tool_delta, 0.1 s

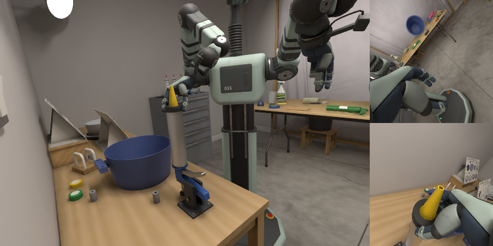R -44 97 600, -17 88 -44, -93 1 36, 54, tips 10 7 105, 16 76 107, 2 70 106, -10 72 102. L 349 56 485, -1 100 1, -73 0 -69, 46, tips 13 -10 104, 20 -69 105, 5 -68 105, -8 -34 56. Base. Camera 433, -2 24 97, 100 10 0

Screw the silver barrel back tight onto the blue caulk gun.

R507496501477502537485t507524497i500491501m502486496r500500500 L502501501500500500501t500500500i500500500m500500500r500500499 B500500500
